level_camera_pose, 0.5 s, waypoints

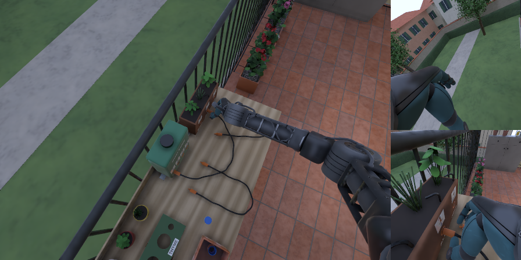R 84 794 453, -51 86 9, 42 16 89, 18, tips 16 24 106, 17 70 108, 7 44 68, -10 41 61. L -445 133 186, 0 100 0, 33 0 -95, 96, tips 15 12 123, 21 -106 124, 4 -106 125, -13 -107 122. Base. Head -19 66. Camera 851, 0 91 41, 100 0 0
R521698363449586509542516589018t500500500i500500500m500500500r500500500 L389533296500600500533500405096t500500500i500500500m500500500r500500500 B500500500 E500500

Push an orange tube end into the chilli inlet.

R532694367450587505519505598015t501502500i500498500m500500506r500499505
